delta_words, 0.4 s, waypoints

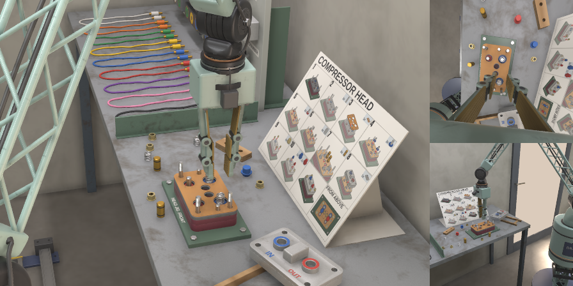R 30 805 1287, 0 100 0, 96 0 29, 31. Base. Camera 930, 1 50 86, 100 -3 0

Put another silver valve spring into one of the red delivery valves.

R left 28 down 9 away 165 tipaway 0 open 6
